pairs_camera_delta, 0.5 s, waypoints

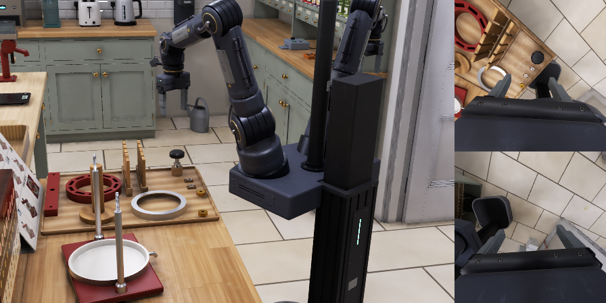R 559 -315 2373, -3 93 35, 73 -22 64, 110. L -180 -143 2002, -3 93 35, 68 -24 69, 80. Base. Camera 1704, 3 -93 -36

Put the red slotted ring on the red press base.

R: position x=+0 y=+0 z=+0 rotation rx=+0.1 ry=+0.0 rz=+0.0 | L: position x=-105 y=+64 z=-34 rotation rx=+0.1 ry=-1.8 rz=-0.5
